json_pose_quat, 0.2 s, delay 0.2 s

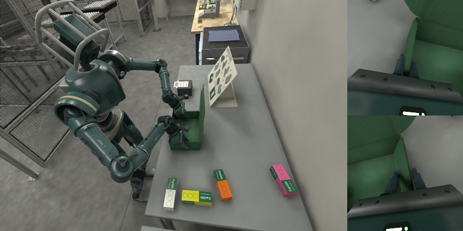R 496 -129 924, 46 1 -89, 3 -100 0, 36. L 495 109 905, 56 2 -83, 3 -100 -1, 9. Base. Camera 572 -685 1701, -16 70 -69, 99 11 -11
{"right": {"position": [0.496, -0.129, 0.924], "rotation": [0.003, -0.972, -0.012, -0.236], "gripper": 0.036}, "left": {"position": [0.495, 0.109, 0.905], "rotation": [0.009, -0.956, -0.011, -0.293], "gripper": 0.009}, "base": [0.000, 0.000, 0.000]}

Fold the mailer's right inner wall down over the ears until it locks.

{"right": {"position": [0.494, -0.135, 0.909], "rotation": [0.006, -0.947, -0.014, -0.321], "gripper": 0.000}, "left": {"position": [0.495, 0.109, 0.904], "rotation": [0.011, -0.953, -0.010, -0.302], "gripper": 0.000}}
